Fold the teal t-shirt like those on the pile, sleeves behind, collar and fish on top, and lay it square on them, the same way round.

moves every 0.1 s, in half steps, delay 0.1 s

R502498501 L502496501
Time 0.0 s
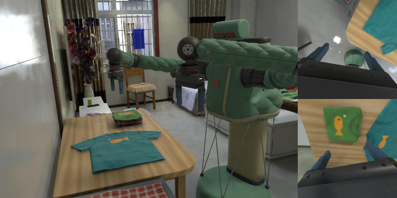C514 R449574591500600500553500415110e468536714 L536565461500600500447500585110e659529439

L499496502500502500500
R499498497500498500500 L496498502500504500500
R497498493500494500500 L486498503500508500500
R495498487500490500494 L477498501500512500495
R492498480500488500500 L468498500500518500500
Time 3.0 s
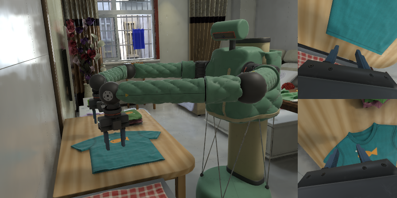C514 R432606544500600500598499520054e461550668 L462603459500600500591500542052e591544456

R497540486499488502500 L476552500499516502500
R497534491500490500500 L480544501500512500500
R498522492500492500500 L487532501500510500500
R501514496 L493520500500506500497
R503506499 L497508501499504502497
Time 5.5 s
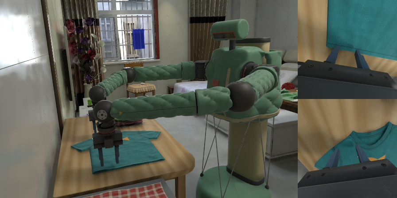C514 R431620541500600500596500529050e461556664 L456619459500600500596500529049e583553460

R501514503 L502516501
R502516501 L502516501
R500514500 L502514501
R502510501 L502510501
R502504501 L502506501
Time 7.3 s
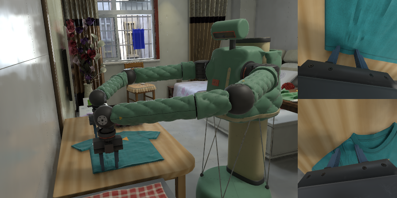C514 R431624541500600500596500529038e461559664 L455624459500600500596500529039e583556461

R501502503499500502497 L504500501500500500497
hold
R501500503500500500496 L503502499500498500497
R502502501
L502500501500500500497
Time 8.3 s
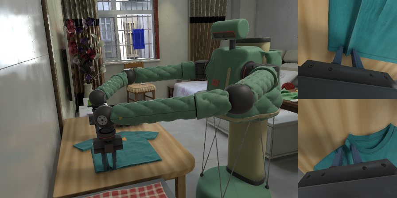C514 R431624541500600500596500529026e461559664 L455624459500600500596500529026e583556461

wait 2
R502500501502500501494 L503502499500500500494
hold
R502502501499500502497
L504500501500500500497
R501502503500500500500
L502502501
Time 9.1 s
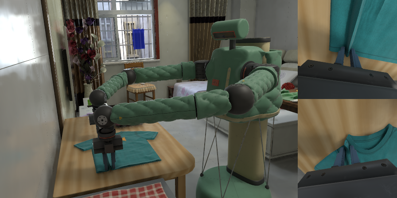C514 R431624541500600500596500529018e461559664 L456624459500600500596500529018e583556461

hold
hold
R502502501500500500496 L503502499500500500497
Re501502484 L503502499500500500497
L503502499500500500497
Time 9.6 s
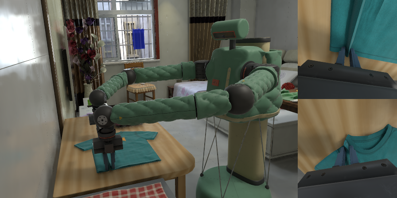C514 R431624541500600500596500529014e461559664 L455624459500600499596500529015e583556461

hold
hold
R501502503500500500495 L502502501500500500496
hold
R501502503502500501497
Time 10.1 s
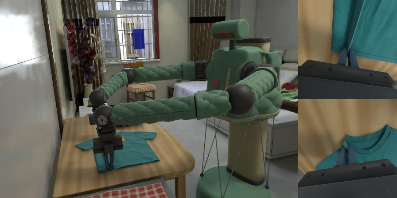C514 R431624541500600500596500530009e461558664 L455624459500600499596500529007e583556461

hold
L504502501500500500495
hold
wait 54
R502498501 L503498499
R502496501 L503496499
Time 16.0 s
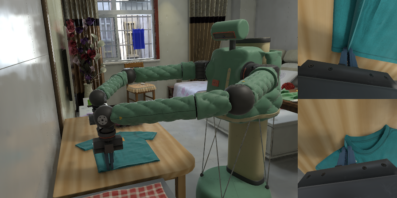C514 R431624541500600500596500530005e461558664 L456624459500600499596500529004e583556461

R501490503 L503490499e482500512
R501480503 L503480499
R502470501 L503470499
R503464499 L504464501
R503460499 L504460501
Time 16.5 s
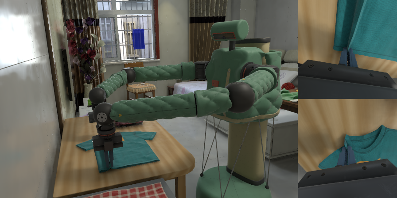C514 R430621541500600500596500530005e461557664 L456621459500600499596500529004e583554461

R502456501 L503456499
R502450501 L503450499
R502444501e500480486 L503444499e481500514
R503442499e501478484 L503442499e480482515
R503440499e500482486 L501440498e480474518
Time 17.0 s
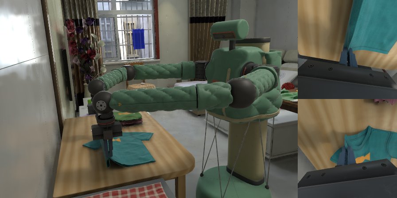C514 R430609541500600500596500529005e461552664 L456609459500600500596500529004e584550460

R503446502500500500500e502488482 L501442498e479480517
R500440500e502482482 L501442498e479486517
R500442500e503484478 L501442498e476488517
R499440497e504482476 L499442497e475486519
R498442496 L498440496
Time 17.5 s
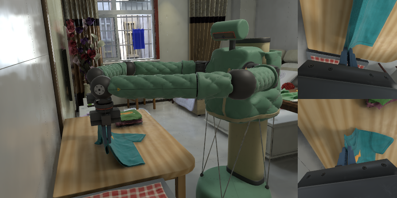C514 R430593540500600500596500530005e462543664 L456593458500600500596500529004e584540461

R497444498 L498442496
R495442497 L498442496
R496442495 L498442496
R496442495 L496442495
R496440495e506480470 L495442494e465482529
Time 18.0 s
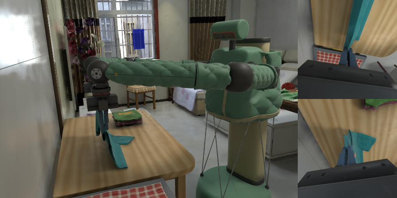C514 R429580539500600500596500529005e463539662 L454580456500600500596500529004e582535463

R493442495e507478468 L495442494e464480531
R493444495e507482468 L493442495e463484533
R493444495e507484466 L493446495e462488534
R492444494e508484464 L492444494
R492446494e507488461 L492444494
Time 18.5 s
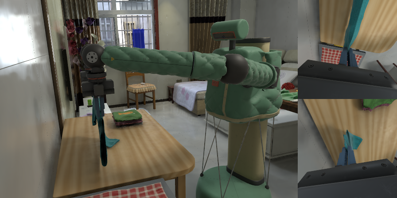C514 R427566538500600500596500529005e464531658 L452566455500600500596500529004e579528467

R490444493e510482464 L490444493
R487446494 L487446494
R484444491 L486444493
R484446491 L486448493
R482448490 L482450490
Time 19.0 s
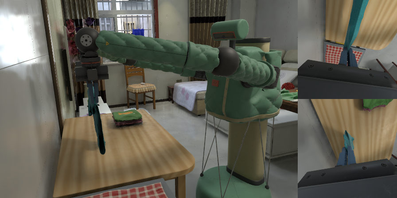C514 R423552535500600500596500530005e466525653 L448552453500600500596500529004e573522474

R481454492 L484454491
R481458492 L486458493
R483462493 L489464495
R488466492 L491470496
R491474496 L495476497
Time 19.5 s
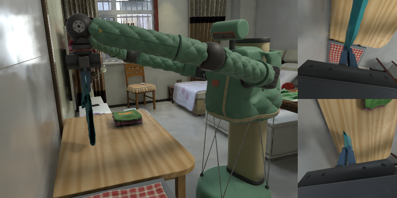C514 R418542533500600500596500530005e469520646 L443542450500600500596500529004e563517486

R492478497 L502482501
R497486498 L507488505
R499488497 L511492505500500500500
hold
hold
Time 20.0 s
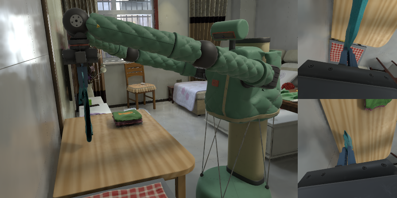C514 R416538532500600500596500530005e470517642 L442538449500600500596500529004e558515493

L511500505
hold
hold
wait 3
R504498501 L509502504
R506502502e505504482 L511504502
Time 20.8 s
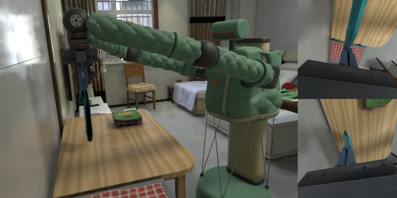C514 R416538532500600500596500529005e470517642 L442538450500600500596500529004e558515493

R508508503499500502500e500508483 L511510502
R508510503 L512514503499500502500
R512516501499500502500 L514520505499500504500
R515520503499500504500 L518524502499500504500
R519526504499500504500 L520528502499500504500
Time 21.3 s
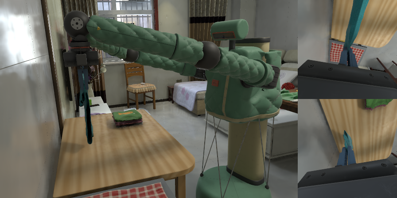C514 R417541532499600500596501530005e470518644 L442541450499600499596501529004e561517488

R520530506499500504500 L521530505499500504500e514524476
R523532509498500506500 L524532507500500507500e521522466
R528532509498500506500 L529532508499500509500
R535534512497500508500 L538536509499500509500
R541536511497500508500 L541534511497500508500
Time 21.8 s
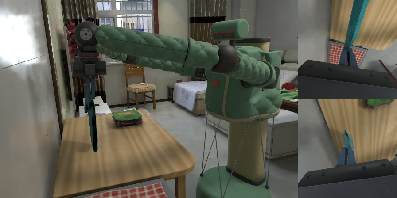C514 R422550534494600499595506529005e467522652 L447550450494600498595506529004e574520473

R543534515497500508500e491522523 L544534513497500508500
R546534514497500508500e494516520 L547534516499500509500
R547532516497500508500 L549534514499500509500
R549534514497500508500 L547534516499500509500
R545534516497500508500 L545534516499500509500e543526469
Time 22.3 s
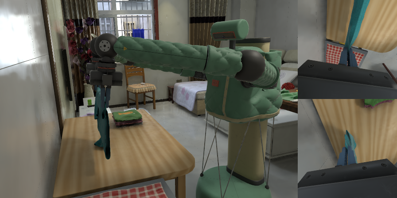C514 R433560537486599496595515529005e465526662 L458559454487599495595514529004e592526459

R543534515497500508500 L544536513498500511500
R542536517499500509500 L544534513496500509500
R543536515499500509500 L544534513497500508500
R543536515497500508500 L543536515497500508500
R543536515497500508500 L544538513499500509500
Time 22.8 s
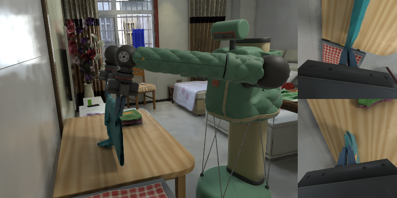C514 R444569540478597494593523529005e463530670 L469569457479597493593523529004e607531450

R543536515496500509500e496520509 L543536515498500511500
R541534514496500509500e497514508 L541534514498500511500
R542538517497500508500 L543538515497500508500
R540536516497500508500 L541538514497500508500
R541538514499500509500 L541538514497500508500e535520488
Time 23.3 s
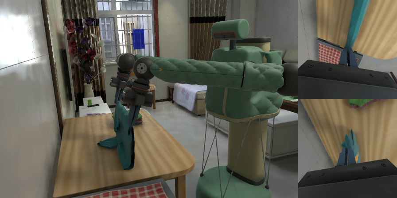C514 R456580544470595491591532528005e463533676 L482581461470595491591531528004e624538442

R543538515499500509500 L541536514498500511500
R540538516497500508500 L541534514498500511500
R540538516496500509500 L541536514497500508500
R540538516496500509500e498516496 L540538516497500508500
R539538514499500509500 L539538514496500509500
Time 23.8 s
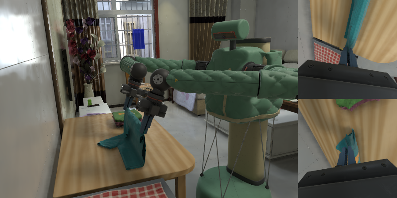C514 R467591547462592488588540527005e462537677 L492591464462592488588539527004e637543439

R540538516499500509500 L540538516498500511500
R541538514496500509500 L540538516498502511500
R540540516496500509500 L541538514496500509500
R539540514497500508500 L539538514496500509500
R539538514499500509500 L539538514496500509500
